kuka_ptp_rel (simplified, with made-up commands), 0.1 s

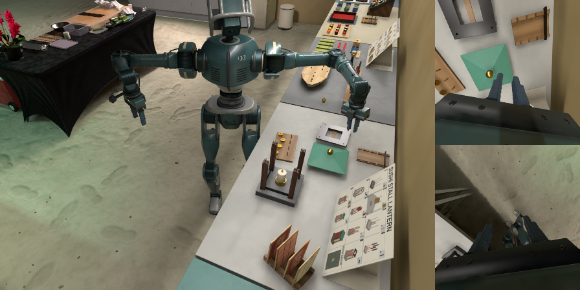R joints 116 75 -103 106 -80 100 -104, 400 -388 324, -1 0 -100, -70 -71 0, 66. L joints 100 106 -99 102 82 -87 130, 295 592 220, 6 10 -99, 72 68 11, 21. Torso joints 483. Base. Camera 1419 88 1086, -74 -9 -66, -9 100 -4

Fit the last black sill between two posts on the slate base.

R: PTP_REL {A1 -0.15, A2 0.06, A3 -0.11, A4 0.09, A5 -0.12, A6 -0.23, A7 0.00}
L: PTP_REL {A1 1.75, A2 1.88, A3 -2.95, A4 -2.45, A5 -1.50, A6 2.08, A7 -0.19}
SET_torso({t1 1.6})
